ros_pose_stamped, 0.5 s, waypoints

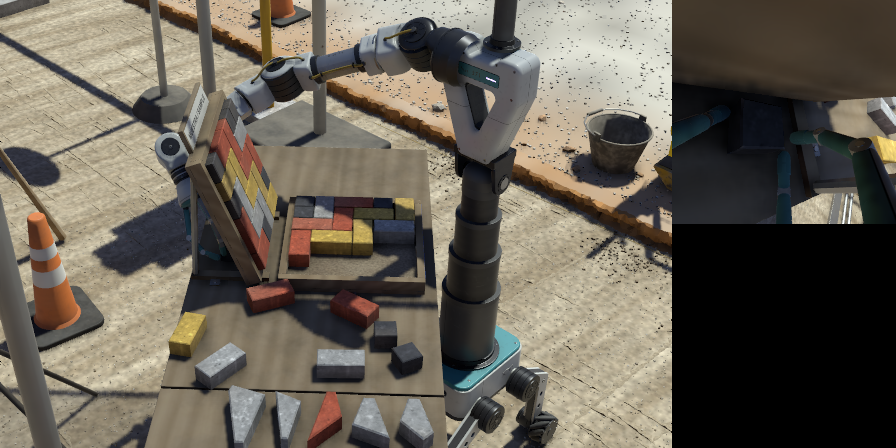R 596 -342 881, 11 75 -65, 96 9 27, 58, tips 0 -77 200, 13 7 199, -13 7 199. Base. Camera 1722 1172 2288, -58 -58 -58, -71 71 0
pose: {position: {x: 0.5957, y: -0.3417, z: 0.8812}, orientation: {x: -0.568, y: -0.708, z: -0.362, w: 0.213}}
gripper: {position: 0.0579}
thumb: {thumb_x: 0.0000, thumb_y: -0.0765, thumb_z: 0.1996}
index: {index_x: 0.0130, index_y: 0.0072, index_z: 0.1992}
middle: {middle_x: -0.0127, middle_y: 0.0073, middle_z: 0.1993}
base: {forward: 0.0000, left: 0.0000, turn_left: 0.000}

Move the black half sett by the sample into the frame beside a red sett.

pose: {position: {x: 0.5957, y: -0.3419, z: 0.8775}, orientation: {x: -0.567, y: -0.708, z: -0.366, w: 0.208}}
gripper: {position: 0.0214}
thumb: {thumb_x: 0.0000, thumb_y: -0.0529, thumb_z: 0.2011}
index: {index_x: 0.0006, index_y: 0.0005, index_z: 0.1963}
middle: {middle_x: -0.0002, middle_y: 0.0006, middle_z: 0.1963}
base: {forward: 0.0000, left: -0.0001, turn_left: 0.000}
